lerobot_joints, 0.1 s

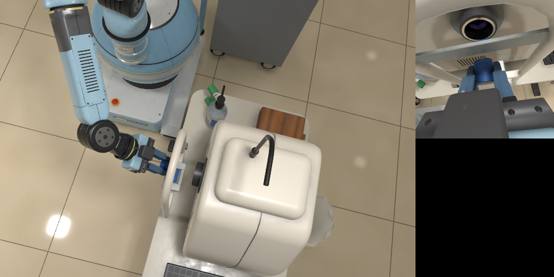R joints 10 23 31 104 48 49 -103, 746 318 298, 0 76 -66, 100 0 0, 29. Camera 997 399 1355, -32 2 -95, -23 97 9
{"j1.pos": 9.9, "j2.pos": 23.5, "j3.pos": 31.1, "j4.pos": 104.3, "j5.pos": 48.0, "j6.pos": 49.3, "j7.pos": -103.1, "grip.pos": 31}

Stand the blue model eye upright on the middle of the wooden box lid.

{"j1.pos": 12.5, "j2.pos": 22.4, "j3.pos": 31.5, "j4.pos": 104.6, "j5.pos": 49.5, "j6.pos": 51.7, "j7.pos": -104.8, "grip.pos": 1}
